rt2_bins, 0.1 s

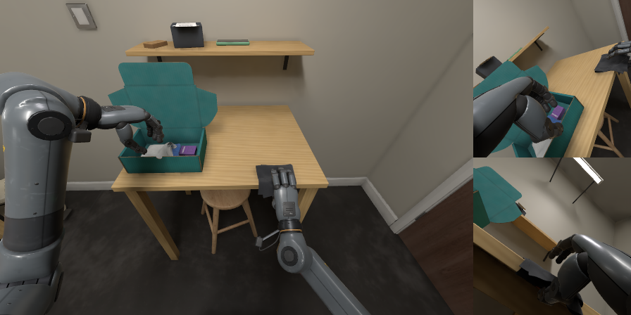R 521 -131 791, 94 0 -33, 33 1 94, 62, tips 17 8 124, 27 86 125, 6 88 125, -16 85 121. L 509 230 967, 18 -12 -98, -81 55 -21, 31, tips 17 -23 123, 26 -71 125, 6 -71 125, -15 -71 121. Base. Head 0 42. Camera 134 0 1254, 74 0 -67, 0 -100 0

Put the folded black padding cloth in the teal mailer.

0 127 128 129 128 128 128 133 128 134 128 128 124 128 128 126 128 128 128 128 128 128 128 128 128 128 172 128 128 128 128 128 128 128 128 128 128 128 128 128 128 128 128 128
